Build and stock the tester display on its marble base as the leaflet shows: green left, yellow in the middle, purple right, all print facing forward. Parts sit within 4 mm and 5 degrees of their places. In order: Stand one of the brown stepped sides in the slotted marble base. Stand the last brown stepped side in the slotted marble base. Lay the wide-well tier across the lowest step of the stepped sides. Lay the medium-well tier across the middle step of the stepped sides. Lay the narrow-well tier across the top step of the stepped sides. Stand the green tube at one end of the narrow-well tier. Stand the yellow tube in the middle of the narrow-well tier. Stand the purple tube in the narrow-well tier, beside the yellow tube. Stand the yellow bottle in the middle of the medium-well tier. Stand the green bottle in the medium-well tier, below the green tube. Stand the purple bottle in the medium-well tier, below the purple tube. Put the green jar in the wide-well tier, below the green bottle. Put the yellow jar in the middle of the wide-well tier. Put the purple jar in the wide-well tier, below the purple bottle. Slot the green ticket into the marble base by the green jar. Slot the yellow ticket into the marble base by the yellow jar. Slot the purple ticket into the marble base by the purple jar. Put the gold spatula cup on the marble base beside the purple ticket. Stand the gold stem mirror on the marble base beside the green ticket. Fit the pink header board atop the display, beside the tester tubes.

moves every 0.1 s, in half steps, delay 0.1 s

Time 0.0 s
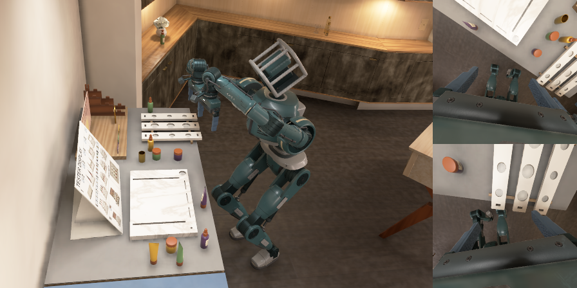C536 R498757686501600500451500587110e494735753 L512729603500600501450499587110e574708577

hold
R500496500 L500496500
R500486500e500488500 L500488500e500488500
R500474500e500472500 L500474500e500474500
R500462500e500462500 L500462500e500462500
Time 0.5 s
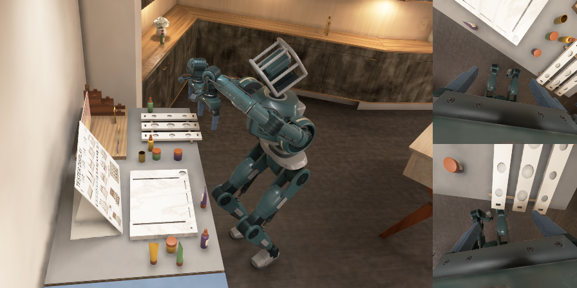C536 R498755686501600500451500587110e494734752 L512727603500600501450499587110e574707578

R500454500e499458498 L500452500e499456503
R500446500e498452496 L500446500e498452505
R500452500e499454498 L500452500e499454503
R500458500e500458500 L500458500e500458500
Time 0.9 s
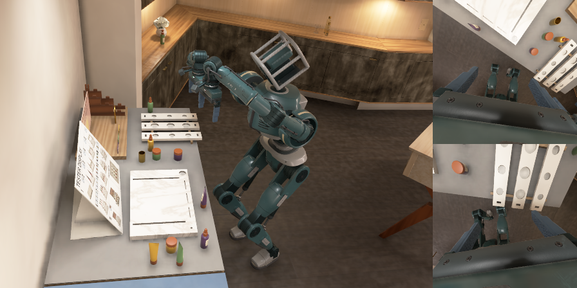C536 R498744686500600500451500587110e494725752 L512717603500600501450499587110e574697578

R500460500e500458500 L500460500e500458500
R500458500e500458500 L500458500e500458500
R500458500e500458500 L500458500e500458500
R500458500e500458500 L500458500e500458500
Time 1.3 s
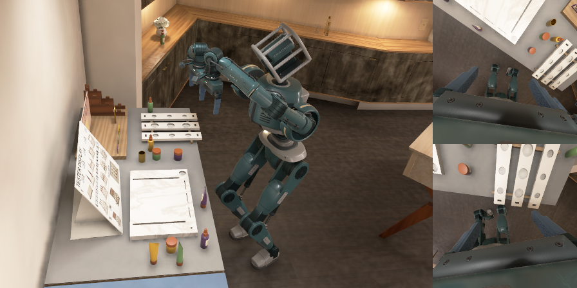C536 R498735686501600500451500587110e494716752 L512708603500600501450499587110e574688578

R500460500e500458500 L500460500e500460500
R500462500e500460500 L500462500e499460498
R500458500e500458500 L500458500e500458500
R500460500e500458500 L500460500e500458500
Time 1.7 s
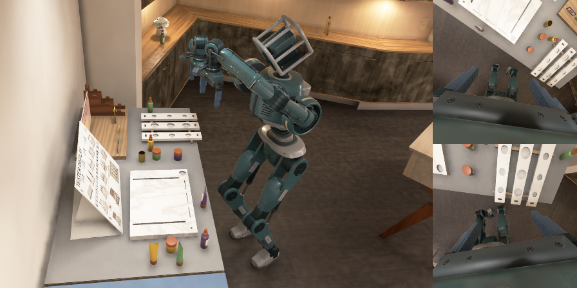C536 R498726686501600500451500587110e494705752 L512698603500600501450499587110e574677578

R500460500e500458500 L500460500e500460500
R500462500e500460500 L500462500e501460497
R500472500e500464504 L500472500e501464493
R500486500 L500486500e501480493
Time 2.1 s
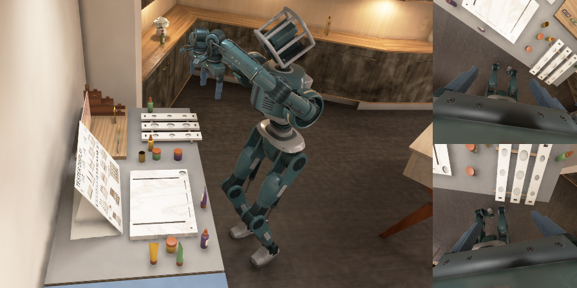C536 R498718686501600500451500587110e494698752 L512690603500600501450499587110e574671578

R500496500
hold
hold
hold
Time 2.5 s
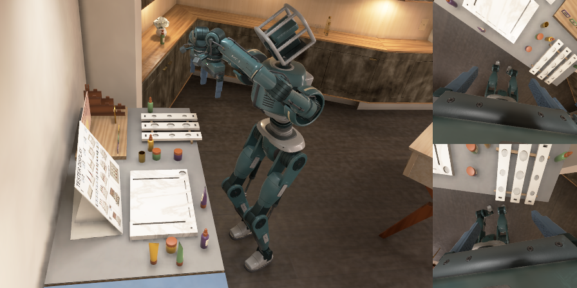C536 R498718686501600500451500587110e494696753 L512690603500600501450499587110e574668577

hold
hold
R503500496499502498500
R507502492496506496500
R512506487495508494500
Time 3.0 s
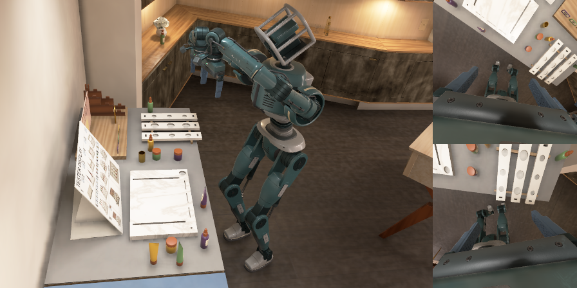C536 R499718685501600500452501588110e494695753 L512690603500600501450499587110e574668577

R516506483493512490500
R520506478491516487500
R525508474487520482500
R530508471485522479500e504504507
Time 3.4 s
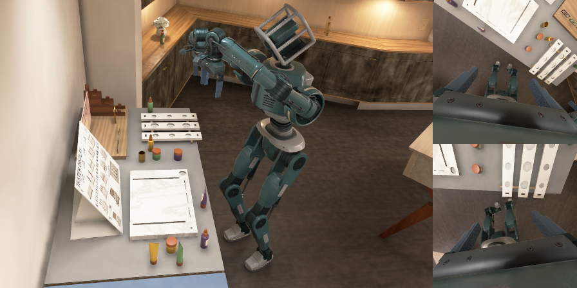C536 R502719681509599493461510592110e493696752 L512690603500600501450499587110e574668577

R535504467486526476500e503502505
R542502463486532471500e502508508
R546498459486536464500e501510506
R545494457488540459500e501510506
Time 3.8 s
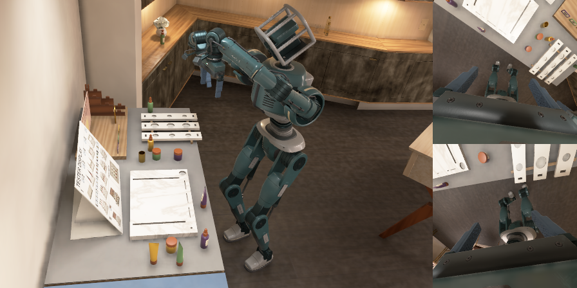C536 R510720674525595479485525596110e494698754 L512690603500600501450499587110e574668577

R546488454490542454500e501510506
R549480451491546446500e502510508
R549472451493550441500
R545466451497552437500
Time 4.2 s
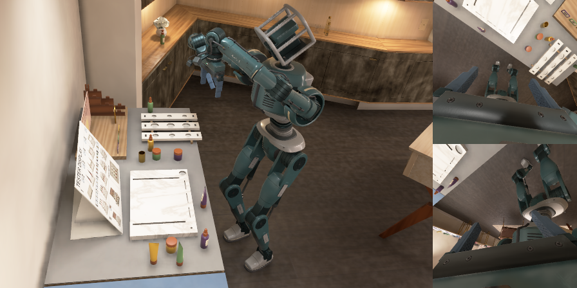C536 R521717663546579460527530592110e494700755 L512689603500600501450499587110e574668577

R537458450502554429500
R529450447505554421500
R520444447509554415500
R506442450514554408500
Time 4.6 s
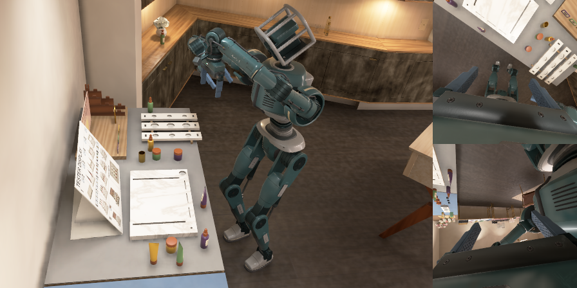C536 R528707652562551440570500572110e494703756 L512690603500600501450499587110e574668577

R492440453517554402500
R475442454519552396500
R458444456520550389500
R439452459522548384500
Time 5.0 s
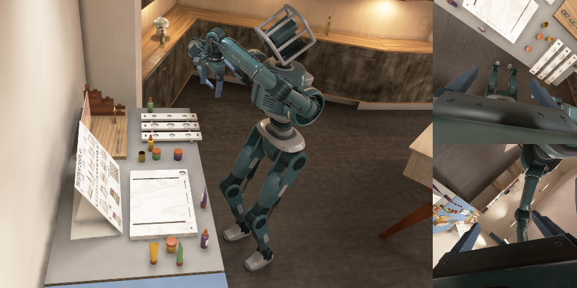C536 R525695642557514419568438538110e495706758 L512689603500600501450499587110e574668577

R421464464522546379500
R406478469518546376500
R390490477516546371500
R379504487510546374500
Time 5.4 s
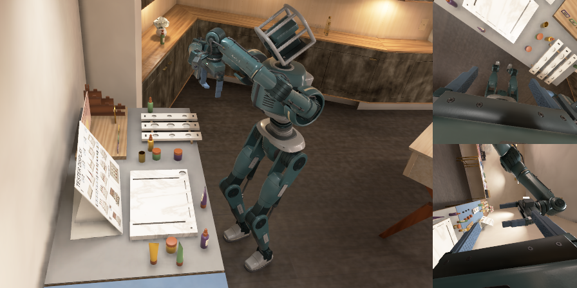C536 R507688635525488404498401512110e496708761 L512690603500600501450499587110e574668577

R373516497507548380500
R374528508503550386500e504502503
R378536519500552397500e501502502
R385542529500554408500
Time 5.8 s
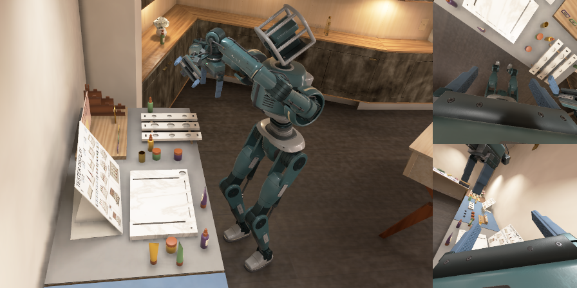C536 R480693635477490403426437524110e497710762 L512690603500600501450499587110e574668577

R397550536505554417500
R413558542511552425500
R434562547520548434500
R455564549527542442500e495466487
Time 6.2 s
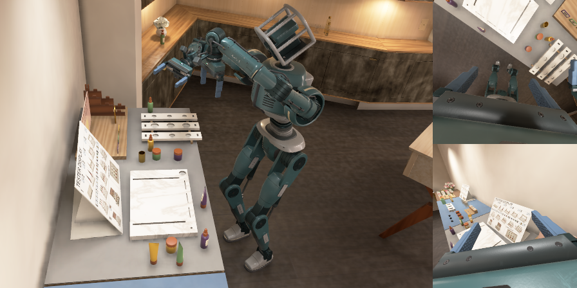C536 R460705644443519420418483554110e497708761 L512689603500600501450499587110e574668577

R475564553532534448500e499462494
R490562556535528453500e501462493
R505558558536522455500e504460494
R513550561536520457500e505454493
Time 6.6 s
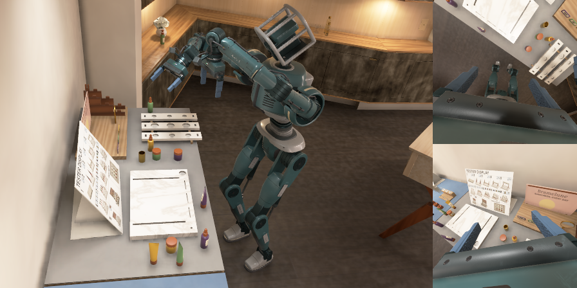C536 R455718656441558444430498571110e496701760 L512689603500600501450499587110e574668577

R521542563536518460500e507458496
R526534565532516461500e511460499
R531524565530514462500e512462501
R533514562528512466500e513460500
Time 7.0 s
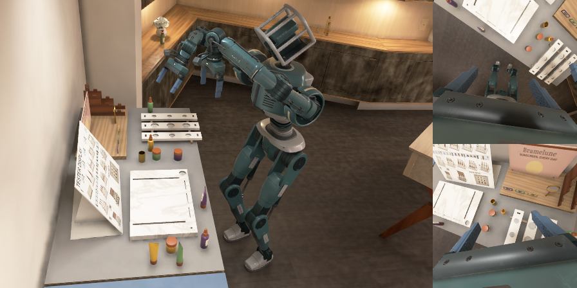C536 R460727670457584468439499579110e498692760 L512690603500600501450499587110e574668577

R538508557526510467500e513468503
R539502554522510469500e514468502
R536496549520508472500e513472504
R533492544517508476500e513476504
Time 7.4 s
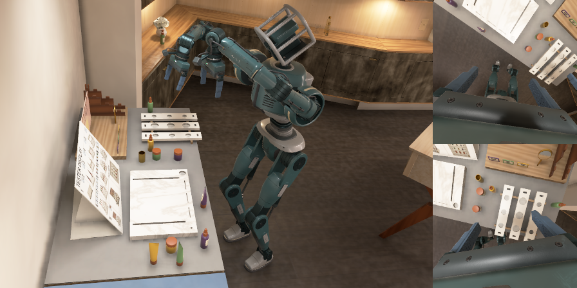C536 R468727682477596486445498584110e501685761 L512690603500600501450499587110e574668577

R533492539515506477500e513480503
R530490532512504478500e511482504
R525488528509504482500e511484504
R521490523506504486500e508488503
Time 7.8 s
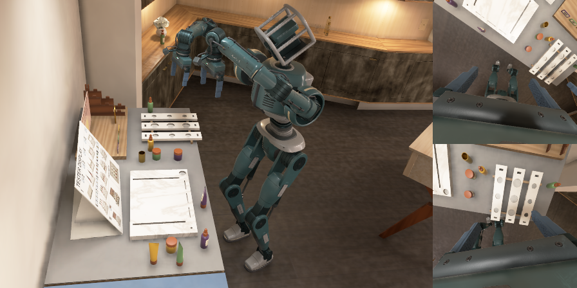C536 R475725690492600496448499586110e504681762 L512689603500600501450499587110e574668577

R517492516505502488500e505492502
R512494510504502491500e504492500
R505498506
hold
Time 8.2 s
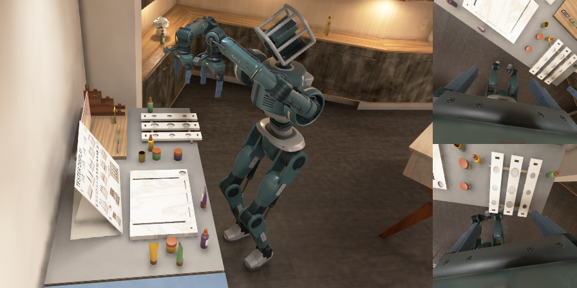C536 R478724693500600500450500587110e505679762 L512690603500600501450499587110e574668577

hold
hold
R500500500 B507501498
B520502494
B535503490
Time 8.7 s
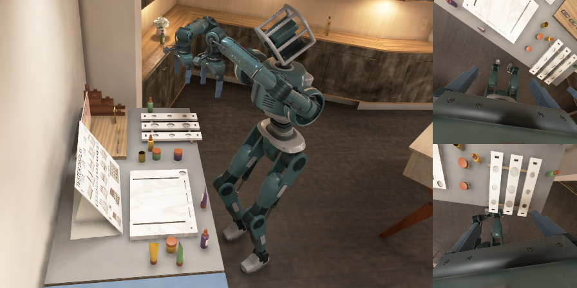C536 R478723693500600500450500587110e505679762 L511689603500600501451499587110e573668577

B547503487
R496502497 B556504485
B559504483
B559504483
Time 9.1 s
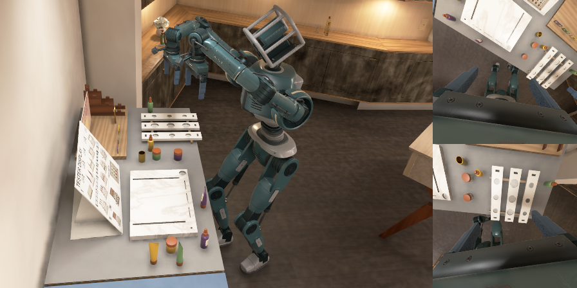C536 R463724687500600500454500589110e493679755 L493689596500600501454499589110e554668568

B555504484
B547503486
B535502490
B520502494
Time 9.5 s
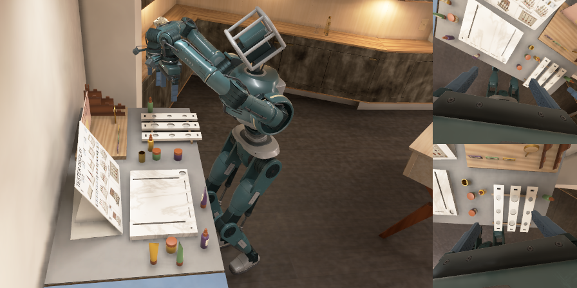C536 R444724680500600500458500591110e477679747 L469690588500600501458499591110e529668557

hold
hold
hold
hold
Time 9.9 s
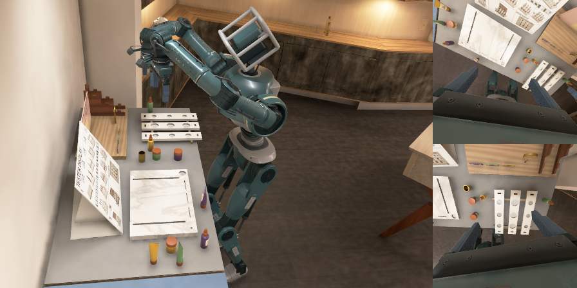C536 R440724679500600500459500591110e473678745 L464690586500600501459499591110e524668555

hold
hold
hold
R477510512497502504460
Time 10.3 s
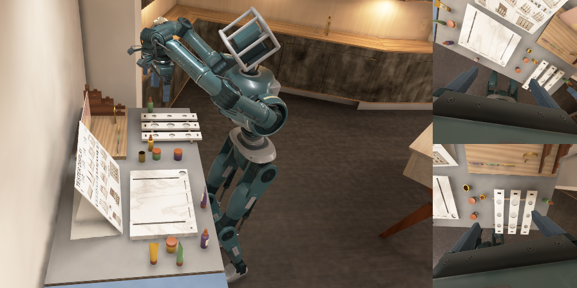C536 R440724679500600500459500591110e474679746 L464690586500600501459499591110e524668555

R450520521497506508460
R429530532496508511460
R418534537495510512460
R413538540494510514460
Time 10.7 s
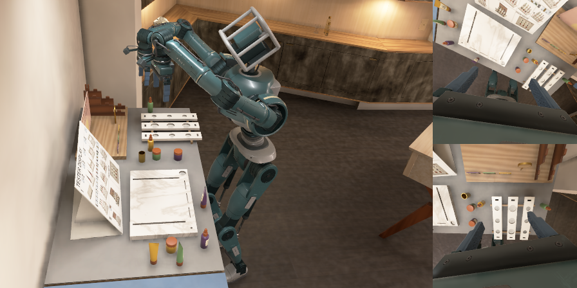C536 R431727683495600498462500592089e473682747 L464689586500600501459499591110e524668555

R411540541494510514460
R413542540496510513460
R412544538496510513500
R413546537496510515500
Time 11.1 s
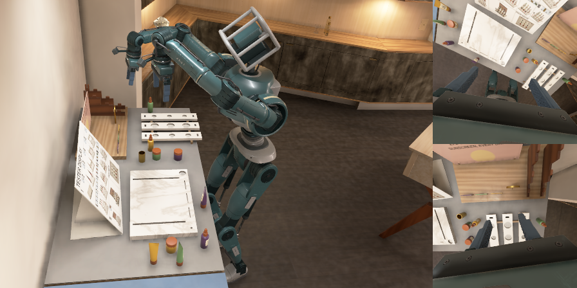C536 R413736692486599495469500595053e472688749 L464689586500600501459499591110e524668555

R416550538496510515500
R420554536496508513500
R420556536496508513500e481532489
R421558535497508513500e479534486
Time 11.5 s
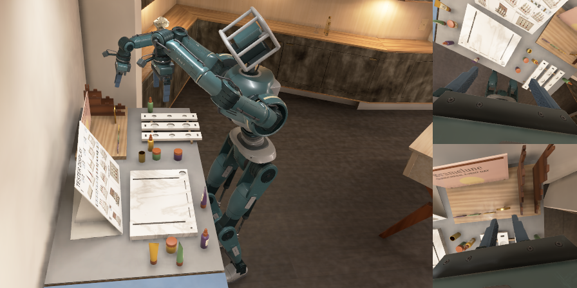C536 R395747700476597494475500597031e469692747 L464689586500600501459499591110e524668555

R423560534498510514500e477528480
R426560531496510515500
R432560530497508513500
R452558520497504508500
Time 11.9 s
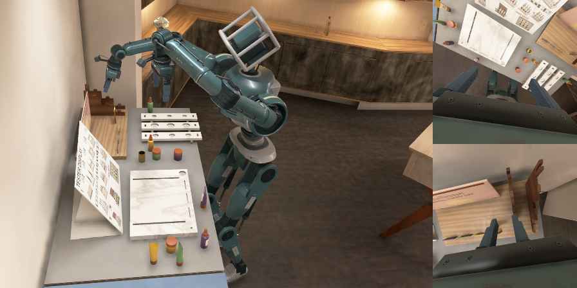C536 R379759708467594494482500598031e464699743 L464689586500600501459499591110e524668555

R475550508498502505500
R492530502
hold
hold
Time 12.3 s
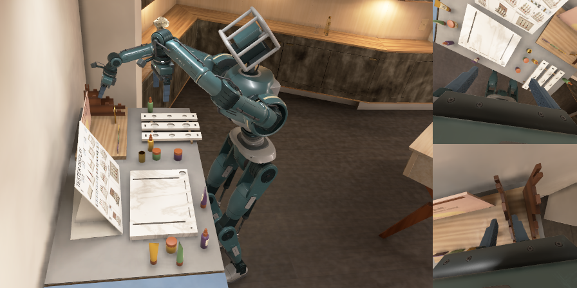C536 R372769711463593494484500599031e461703740 L464690586500600501459499591110e524668555

hold
R502526504502500499500
R503554510504500498500
R502574508
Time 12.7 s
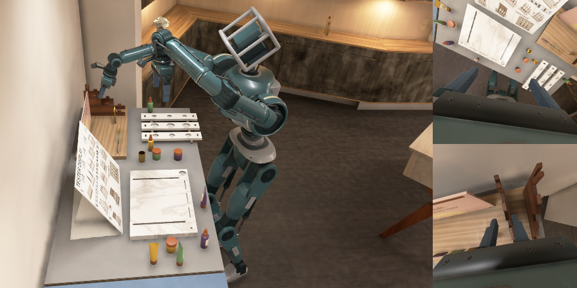C536 R373771711463593494484500599031e461704740 L464689586500600501459499591110e524668555

R501578502e491524487
R502566499e491520487
R500548500e492518488
R500526500
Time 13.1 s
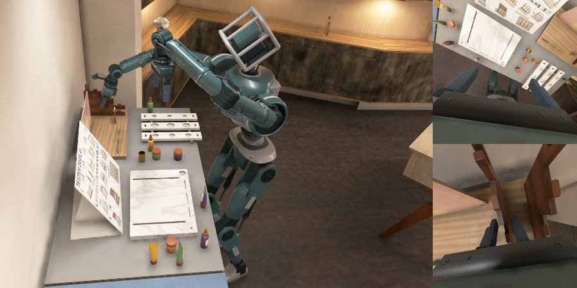C536 R373786712464593495484499599031e459709738 L464690586500600501459499591110e524668555

R500510500
hold
R500500500500500500469
hold
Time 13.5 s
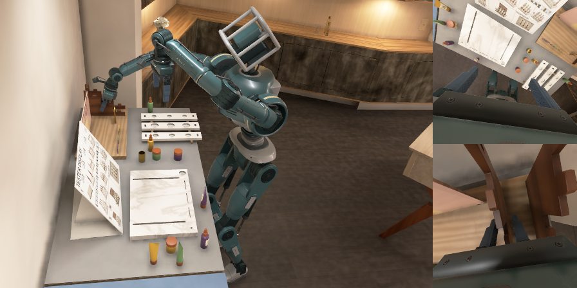C536 R373790712464593495484499599031e459711737 L464689586500600501459499591110e524668555

hold
hold
hold
hold
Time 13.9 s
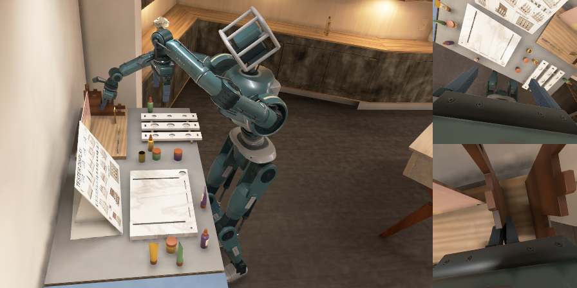C536 R373790712464593495484499599008e459711737 L464689586500600501459499591110e524668555

hold
hold
R500480500
R500462500
R498452501
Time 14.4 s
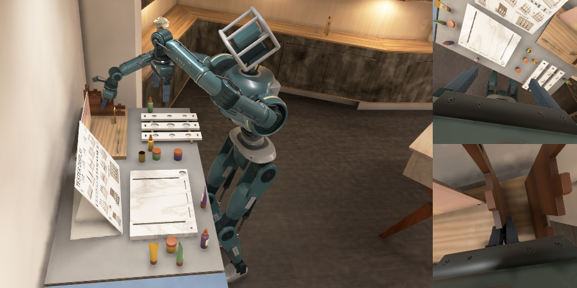C536 R373787712464593495484499599008e459710737 L464690586500600501459499591110e524668555

R500458500
R499472498
hold
hold
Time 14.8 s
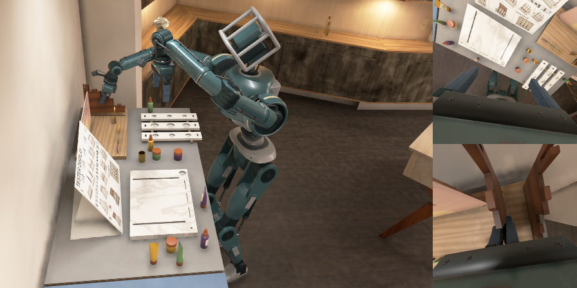C536 R373780712464593495484499599008e460707739 L464689586500600501459499591110e524668555

hold
R512474496
R526446489
R543424483e526460534
R554418477e532462537
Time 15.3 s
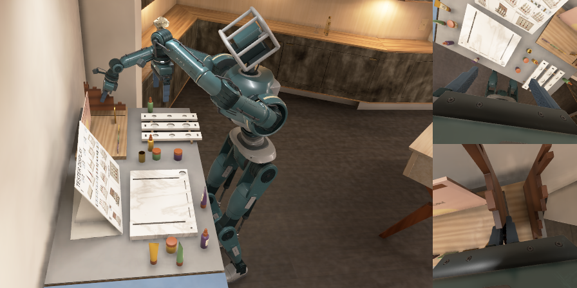C536 R375775711464593495484499599008e462705742 L464690586500600501459499591110e524668555

R561420469
R563426461
R566442449
R568460434501500497500
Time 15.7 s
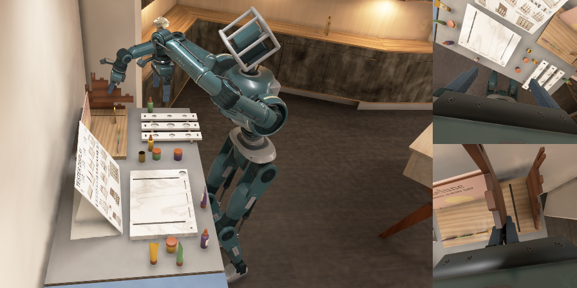C536 R387758704463593495484499599008e469698749 L464690586500600501459499591110e524668555

R569480423
R567496415e487482479
R563508412e484476472
R558512410
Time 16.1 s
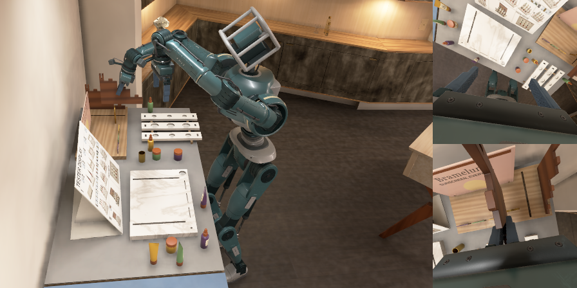C536 R401753688464593496484499599008e469695749 L464690586500600501459499591110e524668555

R557516409501498497500
R554518408
R551518407
R550520408e469480430
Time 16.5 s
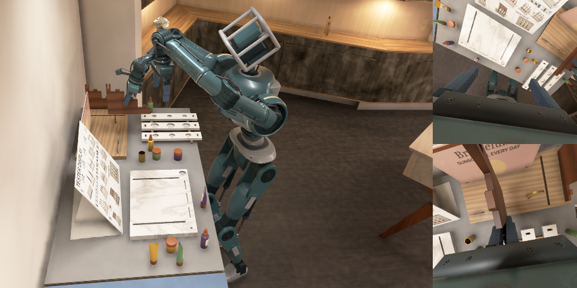C536 R413756669464593496484498599008e463691739 L464689586500600501459499591110e524668555

R550520408
R550518408499500498500
R549520406
R547520407e479496410
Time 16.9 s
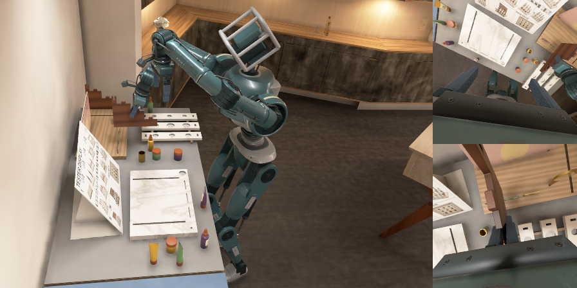C536 R424760649464593496484498599008e456688722 L464689586500600501459500591110e524668555

R547522407e485496404
R547522407e490502404
R547522407499500498500e494512404
R547522407e501510405
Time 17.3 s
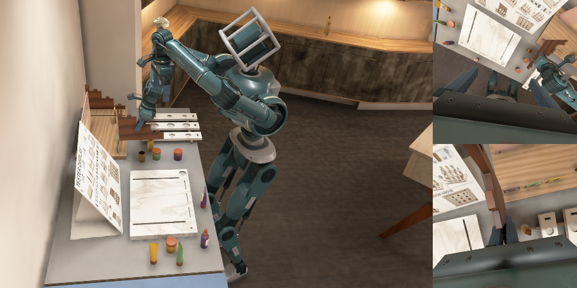C536 R434765629465593496484498599008e453688702 L464689586500600501459500591110e524668555

R549524410e508514404
R551522409e514518403
R551524409e519522405
R551526411499498498500e526522409
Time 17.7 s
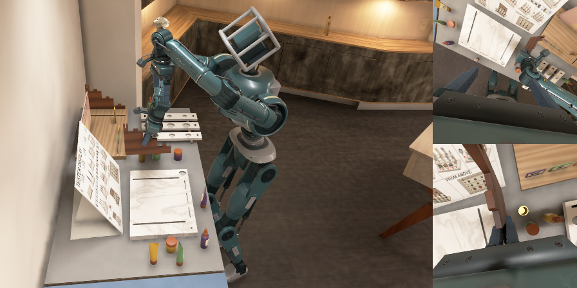C536 R444770609465594496484498599008e454691681 L464690586500600501459499591110e524668555

R552530416
R547536425
R529542452500500500500
R512544480
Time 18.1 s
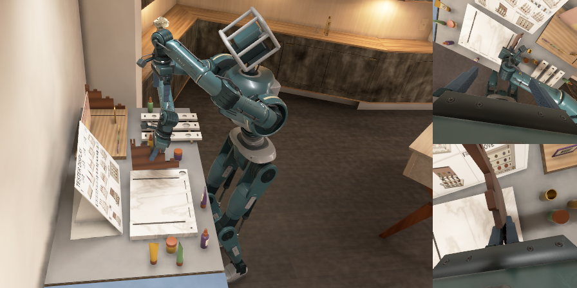C536 R454776591466594496483498599008e460698662 L464689586500600501459499591110e524668555

R503528496
hold
R500500500
hold
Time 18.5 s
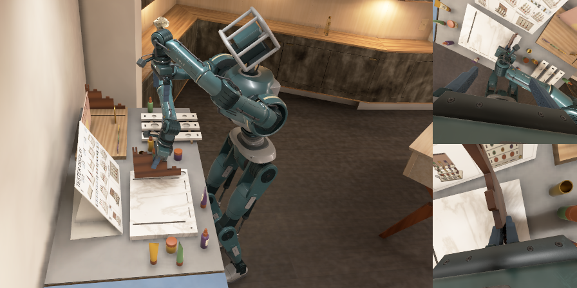C536 R456783588466594496483498599008e462702658 L464689586500600501459499591110e524668555

R498500501
R495496498498502501500
R492496497
R495506498
R497516499
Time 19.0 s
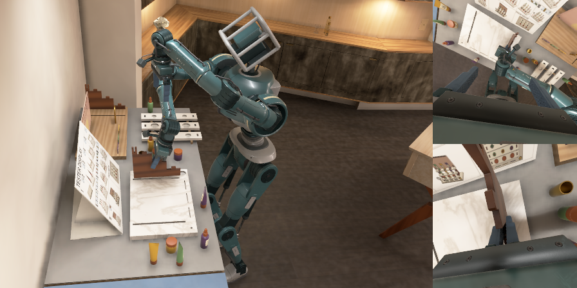C536 R455782588465594495484499599008e461702659 L464689586500600501459499591110e524668555

R501514497
R502508495
R502504495
R500502496
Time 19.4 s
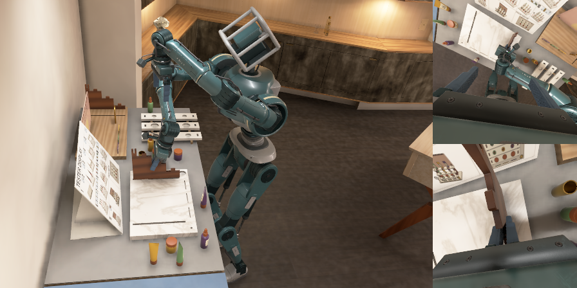C536 R455785587465594495484499599008e462704658 L464689586500600501459499591110e524668555

R496502497498500501500
R494504501497498504500
R496506502
R501506502500500504500
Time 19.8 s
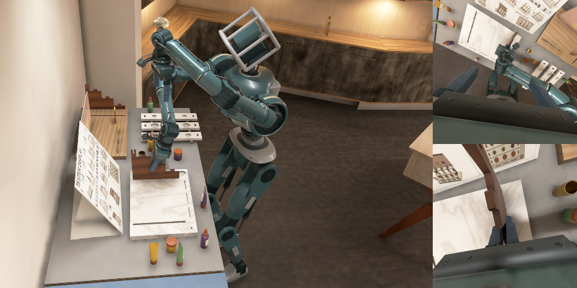C536 R454786587464593495484499599008e462704658 L464689586500600501459499591110e524668555

R501506502
R501504502499500503500
R501502502
hold
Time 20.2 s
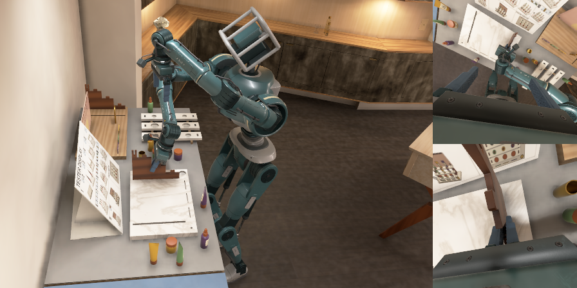C536 R455787588462592495484499599008e462705657 L464690586500600501459499591110e524668555

R500500500
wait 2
R500508500
R500514500e504502494
R500512500
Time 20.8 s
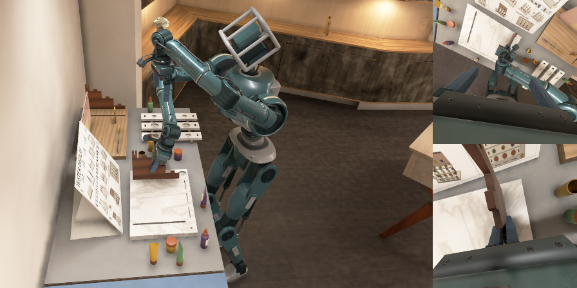C536 R455788588462592494484499599008e462705657 L464689586500600501459499591110e524668555

R500504500500500500518
hold
hold
hold
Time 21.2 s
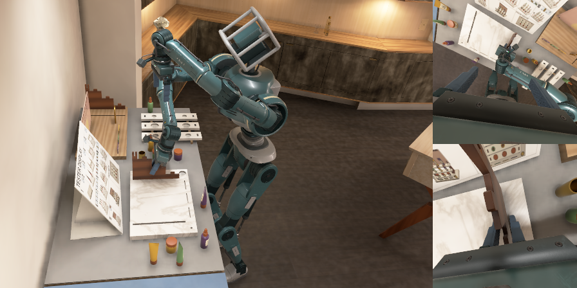C536 R455789588462592494484499599026e462705657 L464690586500600501459499591110e524668555

hold
hold
hold
hold
